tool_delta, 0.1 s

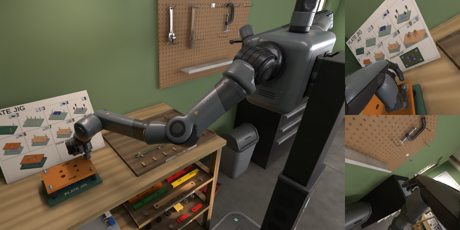R 485 327 1393, 30 93 21, 27 -29 92, 96, tips 17 -13 122, 29 106 123, 6 107 125, -18 107 121. L -380 608 718, 0 100 1, 85 1 -53, 12, tips 17 -27 108, 26 -66 109, 6 -44 75, -13 -41 66. Base. Camera 687, 1 49 87, 100 -1 0

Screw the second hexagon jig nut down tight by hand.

R500500500t500500500i500500500m500500500r500500500 L500501500500500482499t500500500i500500500m500500500r500500500 B500500500
